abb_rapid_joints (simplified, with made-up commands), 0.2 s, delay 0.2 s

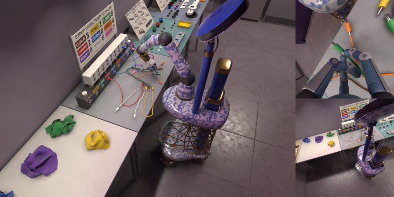R joints 6 31 -11 106 -7 74 -19, 360 -130 907, -54 -5 -84, 84 9 -54, 15, tips 0 28 101, 9 0 144, -9 0 144. Torso joints 497. Base. Camera -143 1226 2169, 27 -62 -74, -92 -39 -1
MoveAbsJ [6.5,30.9,-10.7,106.2,-7.0,74.0,-19.2], v10, fine, tool0;
g_MoveTo 14.6;
Set_thumb [0.0,28.3,100.8];
Set_index [9.0,0.2,144.3];
Set_middle [-8.6,0.3,144.4];
Set_torso [497.2];
Set_base [0.0,0.0,0.0];

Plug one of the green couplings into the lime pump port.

MoveAbsJ [-7.3,20.7,-2.0,117.0,-18.5,71.4,-24.3], v300, fine, tool0;
g_MoveTo 12.4;
Set_index [-6.4,-2.5,136.1];
Set_middle [6.4,-1.7,136.4];
